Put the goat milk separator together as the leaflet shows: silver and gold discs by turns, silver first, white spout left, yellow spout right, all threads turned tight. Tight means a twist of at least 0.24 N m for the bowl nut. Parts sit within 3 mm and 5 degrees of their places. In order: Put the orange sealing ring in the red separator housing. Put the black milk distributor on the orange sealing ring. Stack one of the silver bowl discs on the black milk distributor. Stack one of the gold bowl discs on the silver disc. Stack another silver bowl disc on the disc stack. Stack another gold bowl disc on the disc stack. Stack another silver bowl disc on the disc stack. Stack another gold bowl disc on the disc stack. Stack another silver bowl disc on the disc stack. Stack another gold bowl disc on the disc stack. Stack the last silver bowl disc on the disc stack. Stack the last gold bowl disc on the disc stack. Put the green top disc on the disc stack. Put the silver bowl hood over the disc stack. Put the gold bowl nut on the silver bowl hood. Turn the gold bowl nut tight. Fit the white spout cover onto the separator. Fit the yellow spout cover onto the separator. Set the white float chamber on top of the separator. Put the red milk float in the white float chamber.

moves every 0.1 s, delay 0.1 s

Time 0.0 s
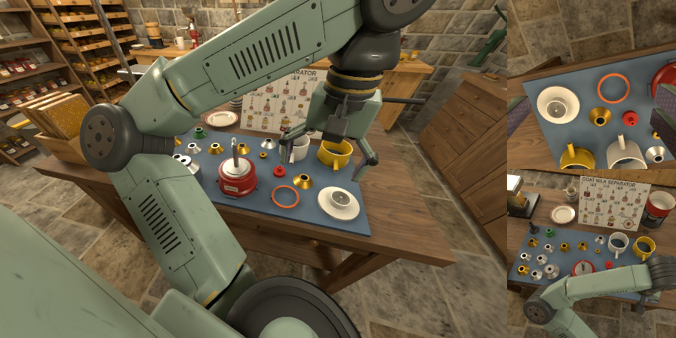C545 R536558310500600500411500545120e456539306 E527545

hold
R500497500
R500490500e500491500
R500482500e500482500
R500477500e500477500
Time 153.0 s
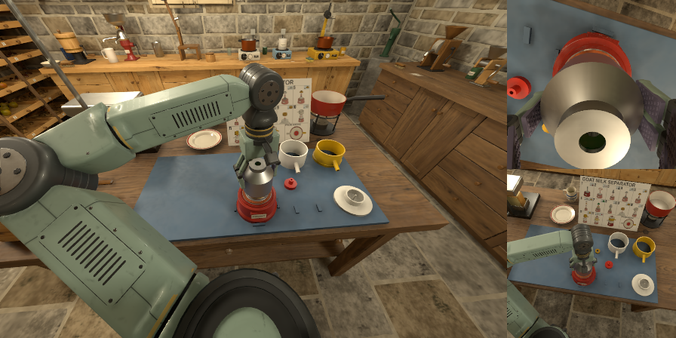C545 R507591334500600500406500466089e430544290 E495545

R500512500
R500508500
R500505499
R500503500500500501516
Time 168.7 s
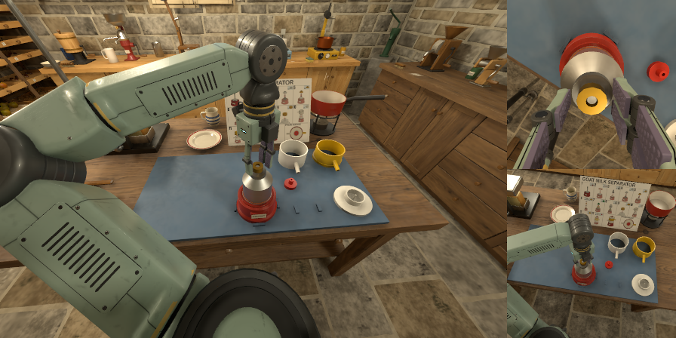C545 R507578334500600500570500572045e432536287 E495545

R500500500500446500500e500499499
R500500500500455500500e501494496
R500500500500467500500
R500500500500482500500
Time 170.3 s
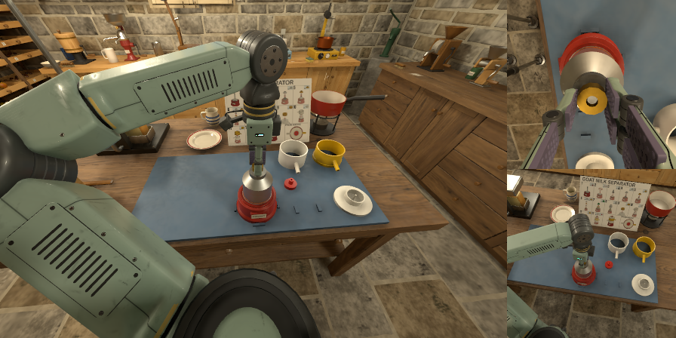C545 R507578334500600500498500600029e433533285 E495545

R500499501501523500500
R500499501500538500500
R500499501500550500500e496530522
R500499501500555500500
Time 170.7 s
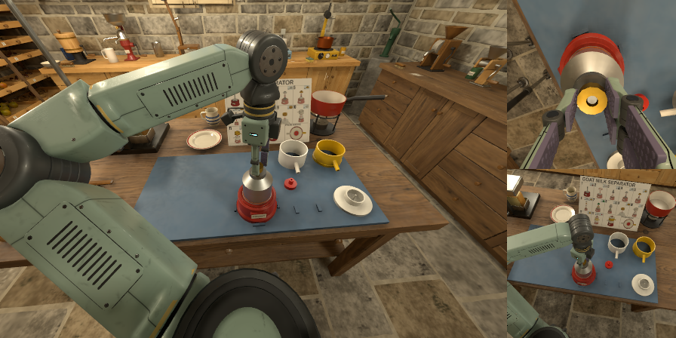C545 R507578334500600500536500593029e432538288 E495545

R500499501500557500500e499518513
R500499501500556500500e499502501
R500499501500557500500e499496496
R500499501500557500500e499498498
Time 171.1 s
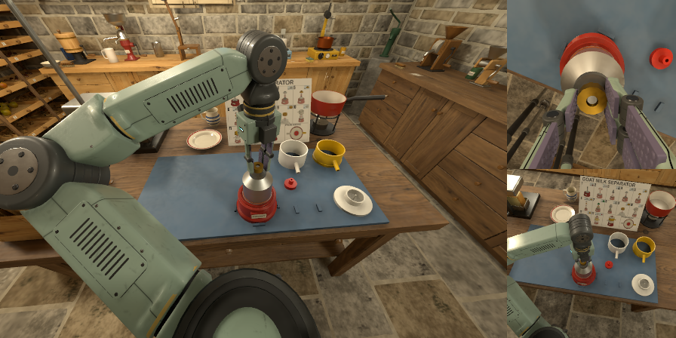C545 R507578334500600500592500540029e431545293 E495545

R500499500500556500500e499501500
R500499500500557500500e499502501
R500499500500556500500e500503502
R500499500500556500500e500501501
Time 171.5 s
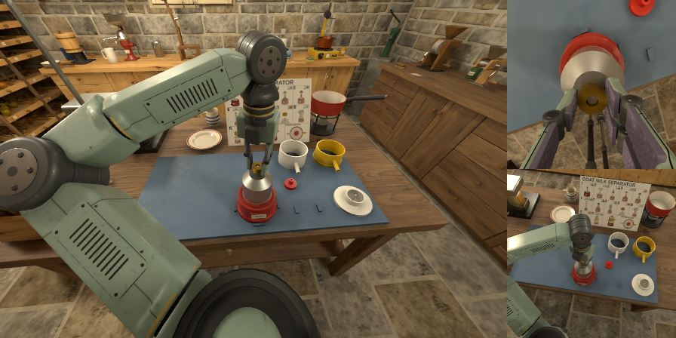C545 R507578334500600500592500462029e431545293 E495545

R500499500500556500500e500498499
R500499500500557500500e500496497
R500499500500557500500e500499499
R500499500500556500500e500500500
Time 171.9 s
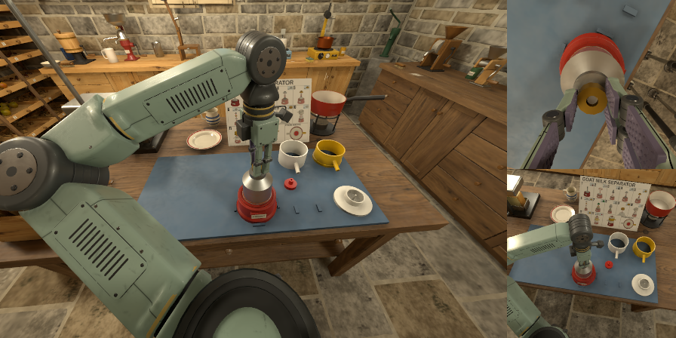C545 R507578334500600500537500407029e431545293 E495545

R500499500500557500500e500498499
R500499499500557500500e500502501
R500499499500556500500e500503502
R500499499500556500500e500500500
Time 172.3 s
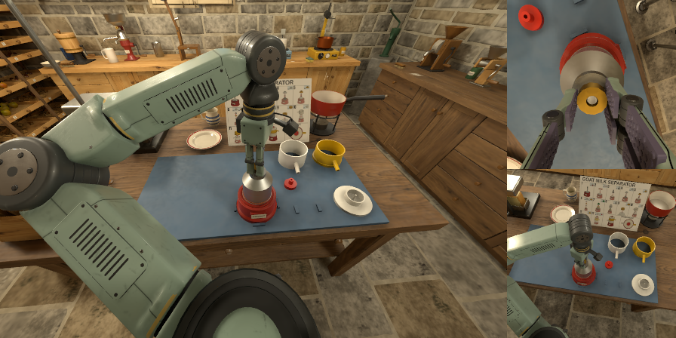C545 R507578334500600500459500409029e431545293 E495545

R499498499500555500500e500497498
R499498500500556500500e500499499
R499498500500556500500e500499500
R499498500501556500500e500497498
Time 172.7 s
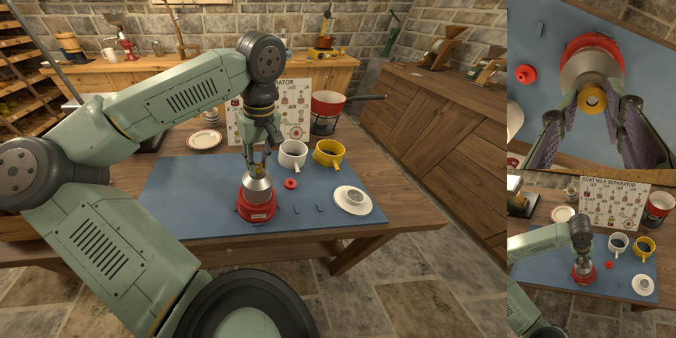C545 R507578334500600500406500465029e431545293 E495545

R499498500501556500500e500502501
R499498500501556500500e501504503
R499498500500555500500e501510508
R499498500500546501500e500503503
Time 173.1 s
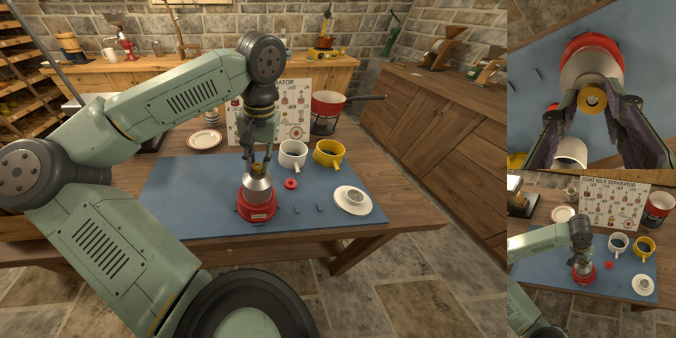C545 R507578334500600500410500543029e431546294 E495545

R499498500500533500500e501500501
R499498500500519500500
hold
hold
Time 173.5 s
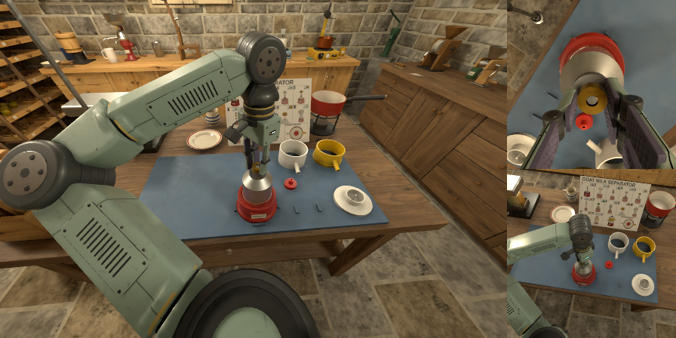C545 R507578334500600500434500575029e431548295 E495545

hold
R499499500501500500516
R499499500501498500500
R499500500500488500500
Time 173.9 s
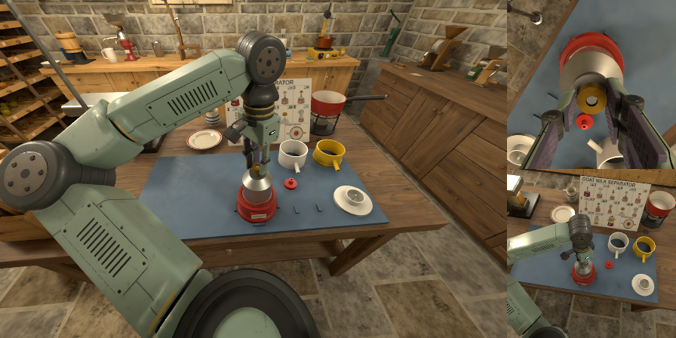C545 R507578334500600501434500575034e431548295 E495545

R500501500499476500500
R500500500500462500500e501477484
R500500500500451500500
R500500500500445500500e503477484
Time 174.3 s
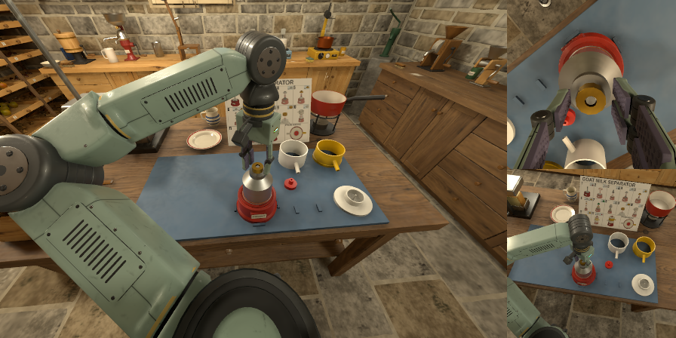C545 R506578334500600501410500544045e431543291 E495545

R500500500500444500500e502488491
R500500500500444499500e500496496
R500500500500444499500e499501500
R500500500500444500500e499502502
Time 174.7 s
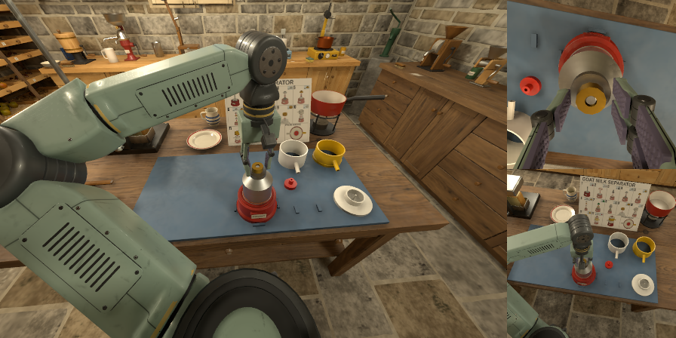C545 R507578334500600500406500465045e432537287 E495545

R500500500500445500500e500500500
R500500500500443500500e501499499
R500500500500444500500e500501500
R500500500500443500500e500502502
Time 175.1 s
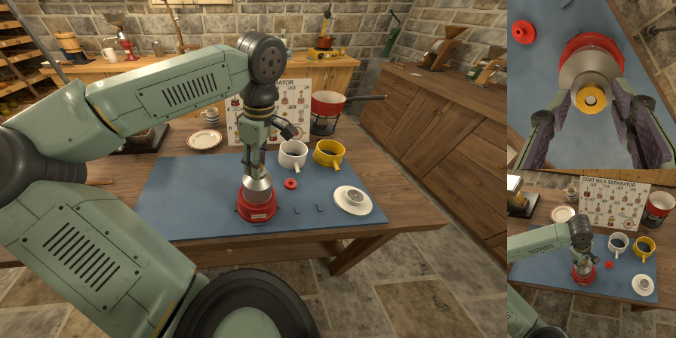C545 R506578334500600500459500409045e432537287 E495545

R500500500500444500500e500500500
R500500500500444500500e500499499
R500499500500443500500e499501500
R500499500500443499500e499502501
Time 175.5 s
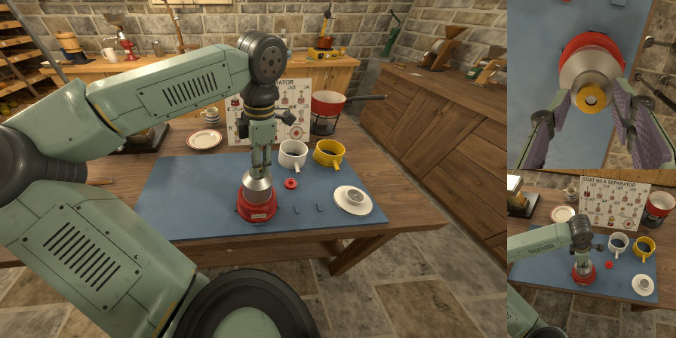C545 R506578334500600500536500407045e432537287 E495545

R500500500500443500500e499500499
R500500500500443500500e500498498
R500500500500444500500e500500500
R500500500500443500500e499502501
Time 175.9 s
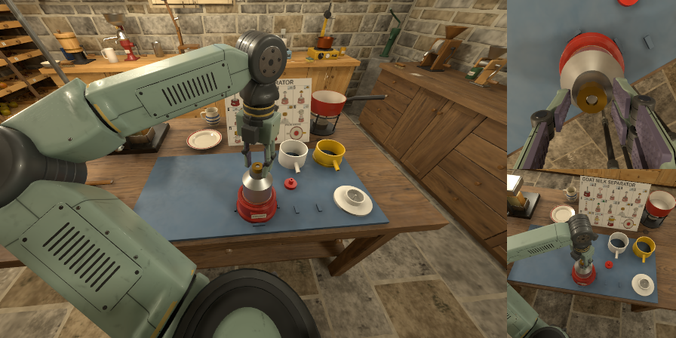C545 R506578334500600500592500461045e432537287 E495545

R500501500500444500500e500500500
R500500500500443500500e500498499
R500500500500443500500e500500500
R500500500500443500500e500502502
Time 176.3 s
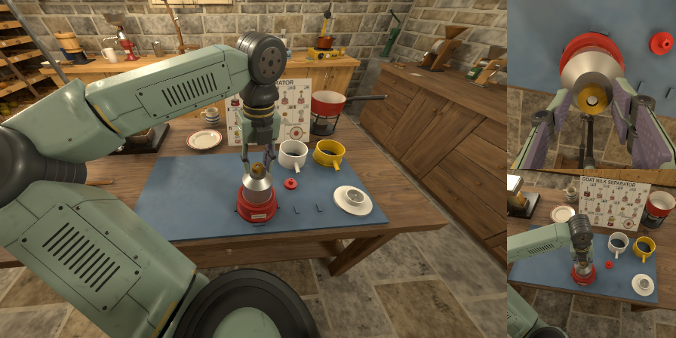C545 R506578334500600500592500539045e432537287 E495545

R500500500500444500500e500500500
R500499500500443500500e500498499
R500500500500445500500e501496497
R500500500500455500500e500498498
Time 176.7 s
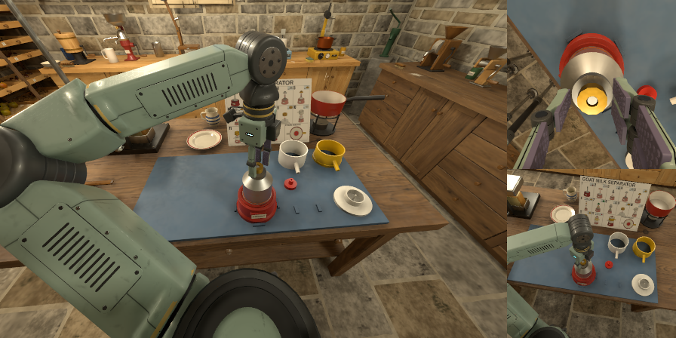C545 R506578334500600500536500593045e432537287 E495545

R500500500500466500500
R500500500500481500500
hold
hold
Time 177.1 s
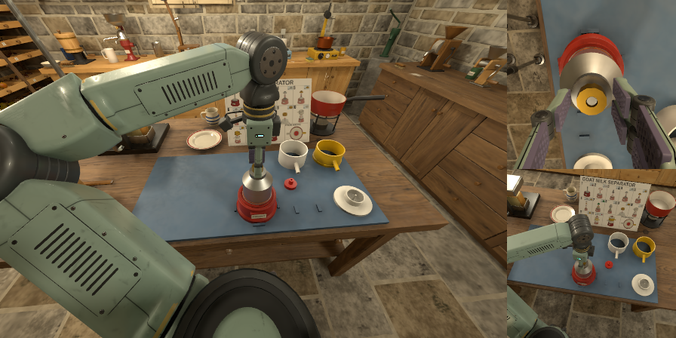C545 R506578334500600500496500600045e432534285 E495545

R500500500500501499460
R500500500500500500460
R500500500500500500460
R500500500500500500460
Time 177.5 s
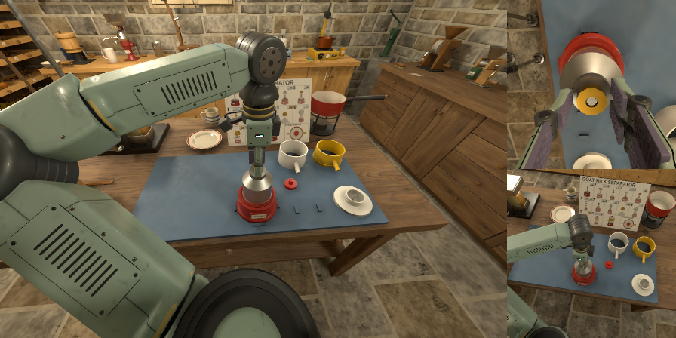C545 R506578334500600500496500600037e432534285 E495545

hold
hold
hold
hold
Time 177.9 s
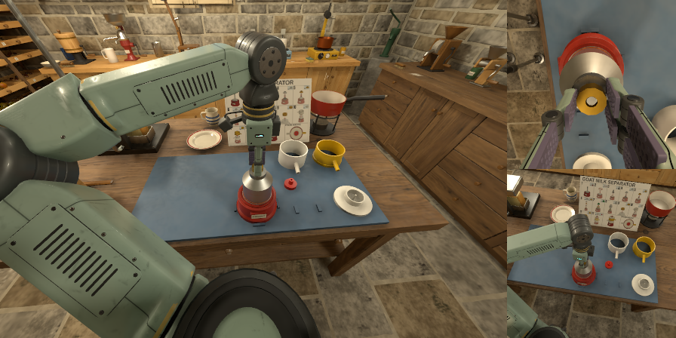C545 R506578334500600500496500600030e432534285 E495545

R500500500500502500500
R500500500500511500500e498509507
R500500500500523500500
R500500500500538500500
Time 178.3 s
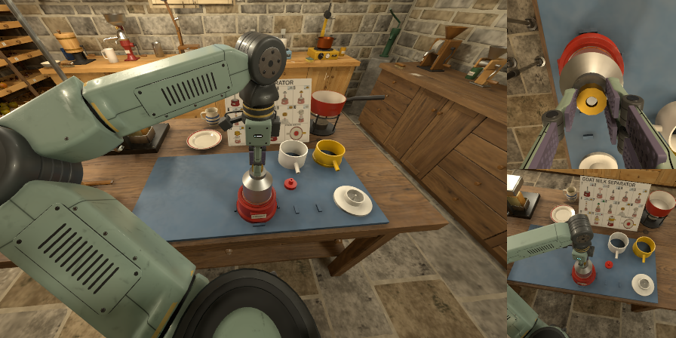C545 R506578334500600500506500600030e432536286 E495545

R500500500500549500500
R500500500500556500500e499522516
R500499500500556500500e500513509
R500499500500556500500e500504503
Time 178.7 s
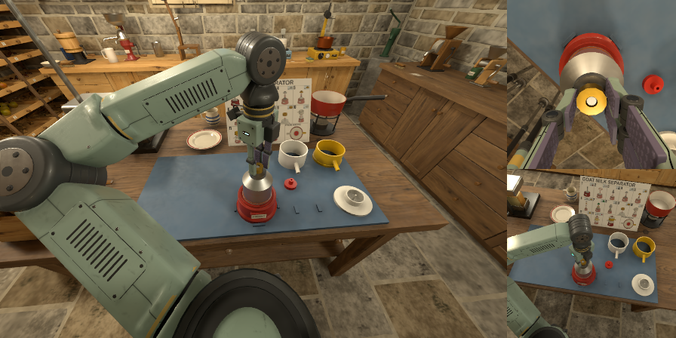C545 R507578334500600500568500573030e431544292 E495545

R500499499500557500500e500498499
R500499499500556500500e500496497
R500499499500556500500e500502501
R500499499500555500500e500502502
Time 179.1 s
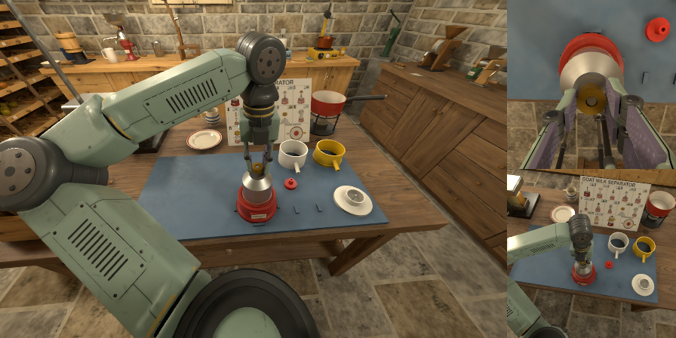C545 R507578334500600500600500502030e431545293 E495545

R499499499500557500500e500500500
R499499499500556500500e500499499
R499499500500556500500e500500500
R500499500500556500500e500498499
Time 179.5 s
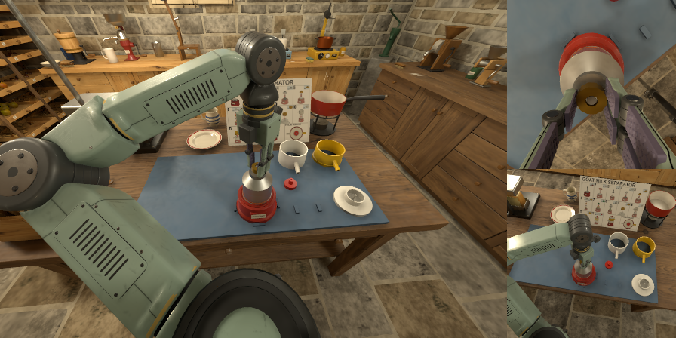C545 R506578334500600500571500430030e431546293 E495545

R500499500501556500500e500496497
R500499500500556500500e500498499
R500499500500556500500e500501501
R500499500500556500500e500503502
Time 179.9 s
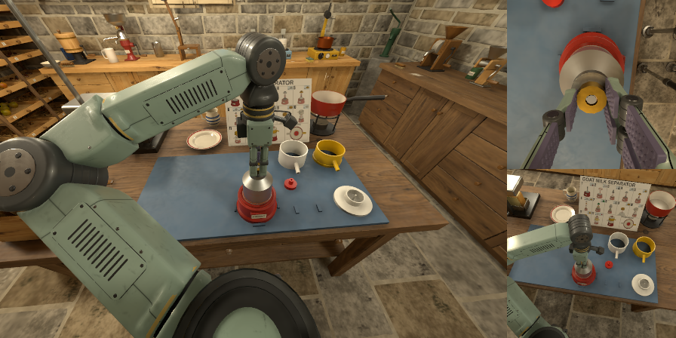C545 R506579334500600500499500400029e431545293 E495545

R500499500500556500500e501502502
R500499499500556500500e500500500
R500499499500555500500e500497498
R500499499500556500500e500497498
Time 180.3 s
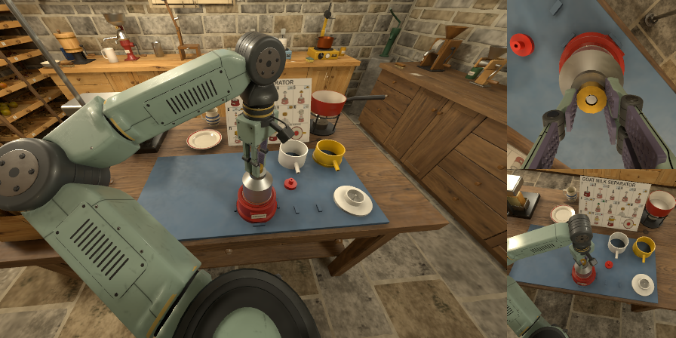C545 R506579334500600500428500430029e431546293 E495545

R500499499500557500500e500499499
R500498499500557500500e500500500
R500498499500556500500e500501501
R500498499500556500500e500505504
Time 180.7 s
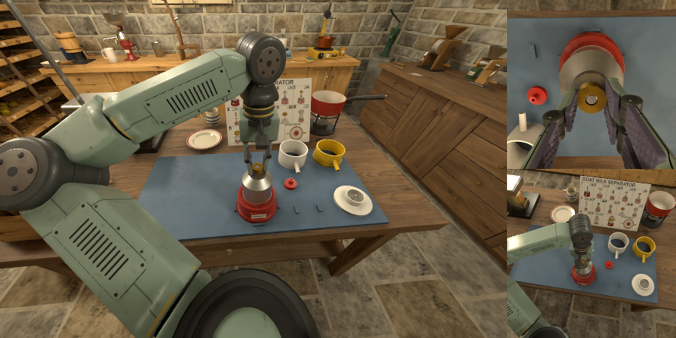C545 R507578334500600500400500503029e431545293 E495545

R499498499500554500500e500502501
R499498499500545500500e500503502
R499498499501534500500
R499498499500519500500
